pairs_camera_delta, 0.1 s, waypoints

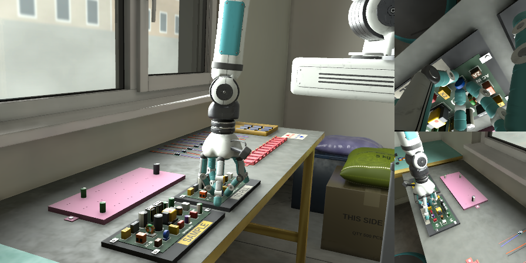R 60 148 1016, -2 98 18, -90 -10 41, 19, tips 0 -18 146, 102 -33 138, 11 13 147, -10 14 147, -101 -32 139. Camera 348, 3 -98 -18

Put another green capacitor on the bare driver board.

position x=+0 y=-5 z=-1 grip=+1 thumb thumb_x=+0 thumb_y=+0 thumb_z=+0 index index_x=+9 index_y=-3 index_z=-7 middle middle_x=+0 middle_y=+0 middle_z=+0 ring ring_x=+0 ring_y=+0 ring_z=+0 little little_x=-11 little_y=-4 little_z=-8
